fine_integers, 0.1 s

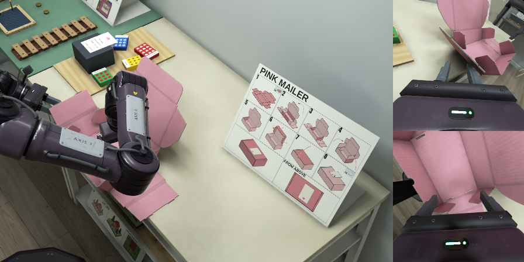R 416 -88 914, 5 15 -99, 97 -26 1, 105. L 371 217 864, 61 -69 -40, -65 -72 24, 40. Base. Camera -63 -1048 2090, 43 54 -73, 78 -62 0
41619,-8810,91423,-24192,-18573,-1960,10520,37079,21705,86390,21428,-6415,12397,3996,0,0,0

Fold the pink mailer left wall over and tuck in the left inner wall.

41517,-11316,91312,-22757,-20413,-1473,10870,37087,21683,86363,21427,-6418,12403,3996,-1,8,-2
